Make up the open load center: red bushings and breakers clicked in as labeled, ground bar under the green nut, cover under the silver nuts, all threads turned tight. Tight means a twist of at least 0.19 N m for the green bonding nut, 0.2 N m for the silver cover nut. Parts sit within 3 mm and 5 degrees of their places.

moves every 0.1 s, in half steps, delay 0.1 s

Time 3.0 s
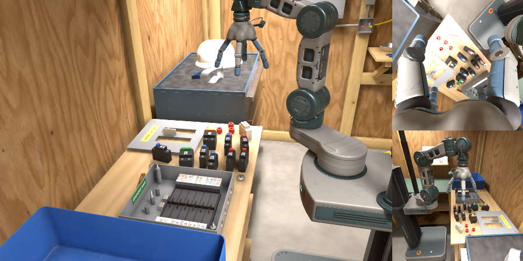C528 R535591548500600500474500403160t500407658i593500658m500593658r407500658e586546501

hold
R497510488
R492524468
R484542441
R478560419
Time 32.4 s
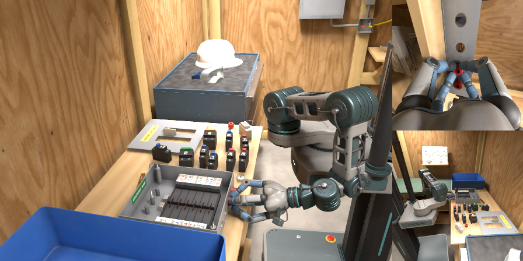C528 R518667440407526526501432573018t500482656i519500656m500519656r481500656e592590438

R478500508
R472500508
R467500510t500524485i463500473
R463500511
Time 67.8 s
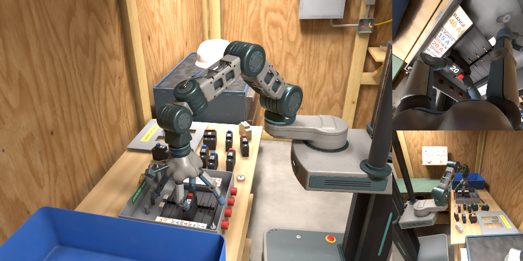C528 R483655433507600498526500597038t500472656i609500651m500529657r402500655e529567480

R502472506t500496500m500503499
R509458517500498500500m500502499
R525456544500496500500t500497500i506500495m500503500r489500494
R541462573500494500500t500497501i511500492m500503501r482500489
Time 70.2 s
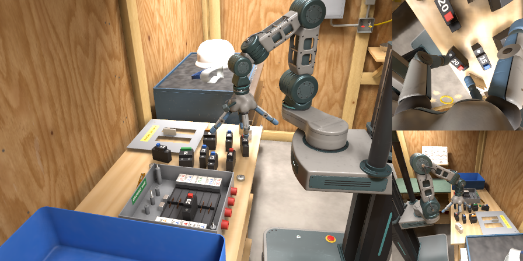C528 R536650526507600500497501600054t500463657i624500638m500537657r376500638e590546540

R502518498502502500500
R502534496
R502538498
R502532500t500505500m500495500e482504503
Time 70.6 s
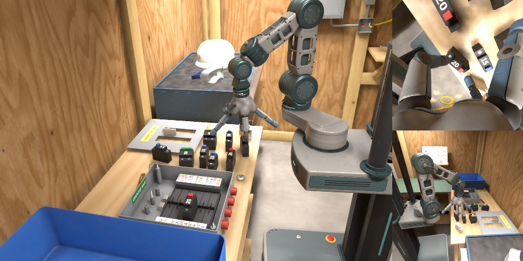C528 R536654526507600500498500600054t500463657i624500638m500537657r376500638e587546539

R502520500t500511500m500489500
R504510500t500511500m500489500
Rt500501500m500498500
Rt500505497i498500501m500489495r502500501
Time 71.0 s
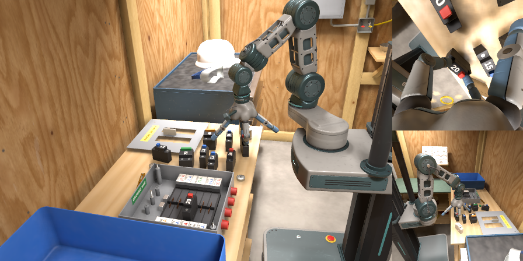C528 R536659526507600501498500600040t500471658i624500638m500530658r376500638e584547539

Rt500512494i495500504m500477489r505500504
Rt500518491i493500506m500471485r507500506
R500494500i493500505m500473486r507500505
R500472498t500518492i493500505m500472486r507500505
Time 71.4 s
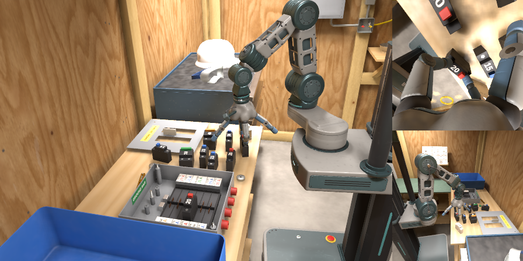C528 R536659526507600501498500600038t500472656i620500642m500529657r380500642e584547539

R496446494500496502500i493500505r507500505
R483420481500478502500i493500505r507500505
R465406464498458502500i493500505r507500505
R448422445496438500500i493500504r507500505
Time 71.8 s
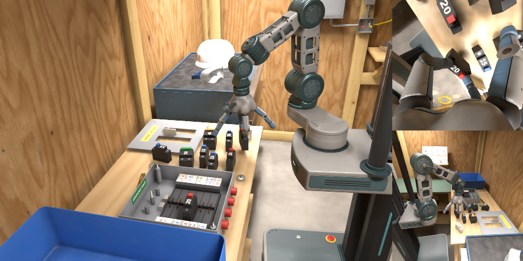C528 R534648524506600501491500600037t500472656i612500648m500529657r388500648e590546541

R437450434496422500500i493500504m500471485r507500504
R433476431498416502500i492500504r508500504
R433492431498416504500
R433498429498416504500i494500503r506500503
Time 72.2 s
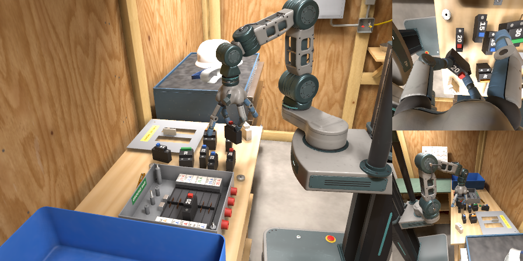C528 R522636511504600501441502581037t500472656i604500652m500529657r397500653e582547537

R433498429498416504500
R433498431498418504500
R435498430498418504500
R435500430500416504500
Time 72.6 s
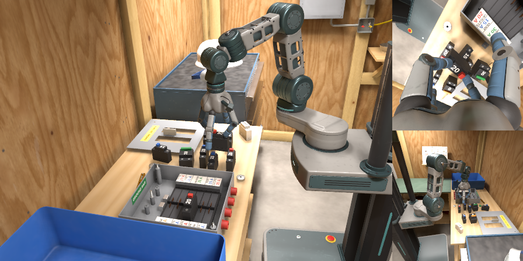C528 R507636496501600502405501531037t500472656i598500655m500529657r402500656e567548528

R435500430502416504500
R435498430502416504500
R435498430502416504500e444528448
R435498430502418504500
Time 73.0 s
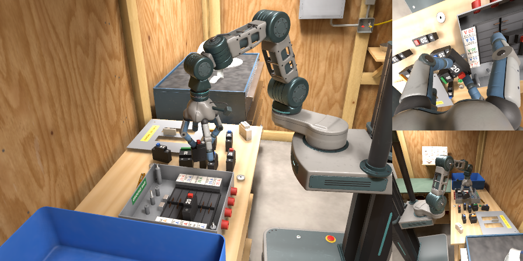C528 R493636481498600502405499468037t500472656i598500655m500529657r402500656e553552516

R435498432502418504500
R435500432504418504500
R437500434504422504500
R450498447502436504500
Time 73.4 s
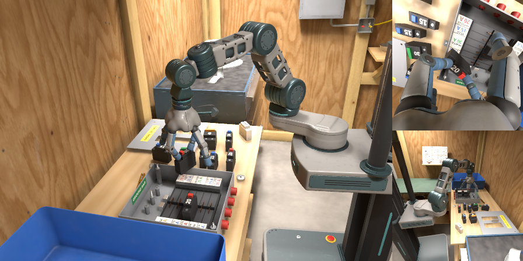C528 R478635466495600502441499419037t500472656i598500655m500529657r403500656e541559504

R465498464502456504500
R485498483502478504500
R496498494
hold
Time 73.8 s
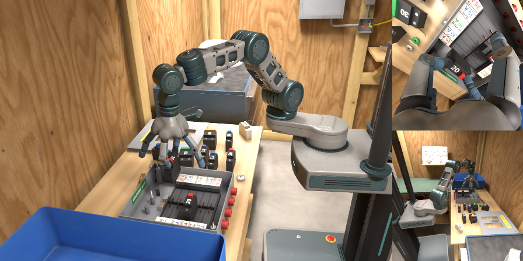C528 R470635458493600502473500404037t500472656i598500655m500529657r403500656e534562495

R500500502500500500500
hold
R500502502
R502520502498500500500
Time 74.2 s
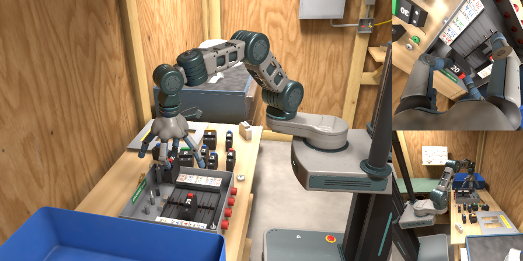C528 R470635458493600502473500404037t500472656i598500655m500529657r403500656e534562495

R504542502
R502558502498500498500
R500562502
R500554500
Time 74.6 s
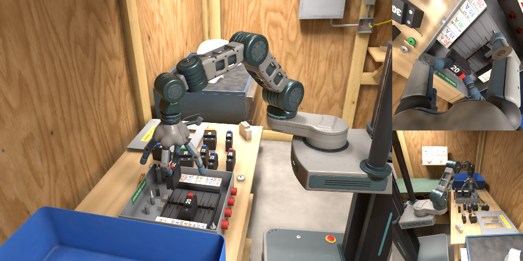C528 R470643458493600501473500404037t500472656i598500655m500529657r403500656e533564496

R500538500
R500528500
R500522500
R500518500
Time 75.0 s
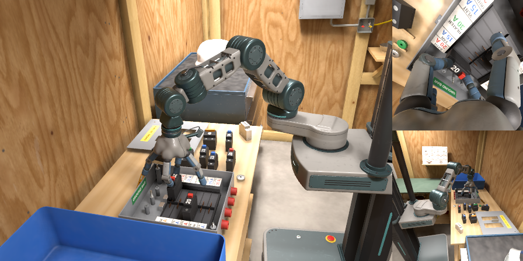C528 R470653458494600501473499404037t500472656i598500655m500529657r403500656e531566495

R500516500
R502518500
R502524500
R500530500
